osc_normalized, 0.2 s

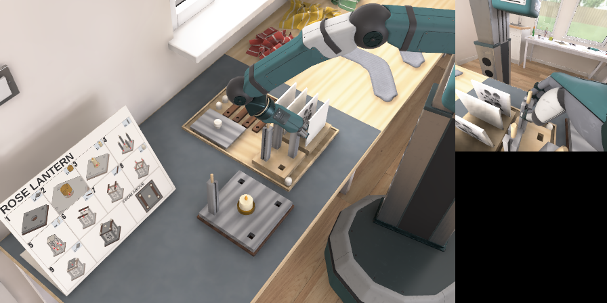R 220 -438 150, -50 9 -86, 17 99 0, 17, tips 15 30 124, 24 62 125, 6 63 125. Base. Camera 1144 -156 1197, -56 -31 -77, -47 88 -1

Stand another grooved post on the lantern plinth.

[0.000, -0.001, 0.043, 0.000, 0.000, 0.000, 0.95, 0.000, 0.000, 0.000, 0.000, 0.000, 0.000, 0.000, 0.000, 0.000, 0.000, 0.000, 0.000]
